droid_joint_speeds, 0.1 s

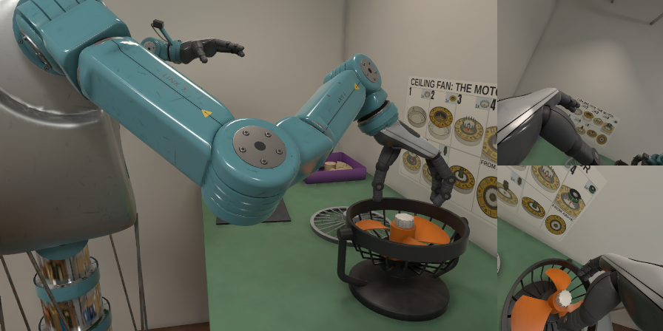R joints 34 50 -21 102 24 -93 61, 509 -445 190, 0 0 -100, 72 -69 0, 80, tips 15 -1 124, 24 94 125, 7 94 125. L joints 29 30 -8 130 62 -57 66, 460 97 431, 10 -96 -26, -98 -5 -19, 96, tips 15 12 123, 21 -106 124, 4 -106 125. Torso joints 387. Base. Camera -36 -783 431, 52 80 -30, 83 -55 -2

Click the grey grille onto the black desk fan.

[0.00, 0.00, 0.00, 0.00, 0.00, 0.00, 0.00, 0.16, 0.001, -0.013, 0.000, -0.010, 0.013, 0.001, -0.005, -0.056, -0.010, 0.00, 0.00, 0.00, 0.00, 0.00, 0.00, 0.00, 0.00, 0.000, 0.000, 0.000, 0.000, 0.000, 0.000, 0.000, 0.000, 0.000, 0.000, 0.000, 0.000, 0.00]
